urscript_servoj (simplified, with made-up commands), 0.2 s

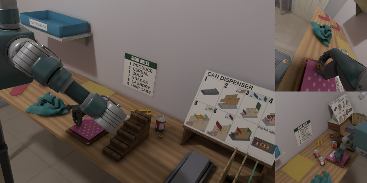R joints 44 46 -90 113 56 -38 -16, 326 -2 50, -1 0 -100, 10 100 0, 16, tips 15 32 124, 23 64 125, 6 63 125, -10 40 59, -21 40 54. Torso joints 829. Base. Camera -227 -974 861, 63 62 -47, 73 -68 10
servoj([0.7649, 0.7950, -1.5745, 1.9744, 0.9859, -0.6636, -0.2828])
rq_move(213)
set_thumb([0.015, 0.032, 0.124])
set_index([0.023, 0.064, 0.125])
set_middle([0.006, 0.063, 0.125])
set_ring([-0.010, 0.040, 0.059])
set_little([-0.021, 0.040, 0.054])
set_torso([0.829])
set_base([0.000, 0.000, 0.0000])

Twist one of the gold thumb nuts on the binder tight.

servoj([0.5148, 0.8034, -1.3785, 2.0699, 0.5088, -0.7658, 0.2588])
rq_move(252)
set_thumb([0.016, 0.048, 0.119])
set_index([0.022, 0.055, 0.123])
set_middle([0.006, 0.055, 0.122])
set_ring([-0.010, 0.040, 0.058])
set_little([-0.021, 0.041, 0.053])
set_base([0.000, 0.000, 0.0001])
